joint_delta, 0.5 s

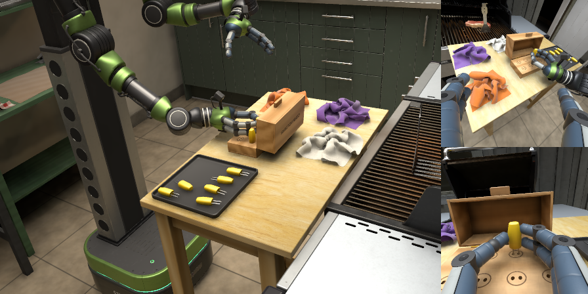R joints -6 15 41 129 -46 -50, 704 -110 67, 100 0 0, 0 -100 2, 15, tips 0 -16 145, 12 16 146, -12 16 146. L joints 16 -2 101 73 -100 32, 546 141 177, 67 -55 -50, -58 -81 12, 126, tips 0 75 145, 12 -74 147, -12 -74 147. Torso joints 842. Base. Camera 1309 -1099 687, -52 69 -51, 83 54 -11

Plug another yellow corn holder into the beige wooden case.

R500517456519483472485t500509497i500491497m500493498 B500500500
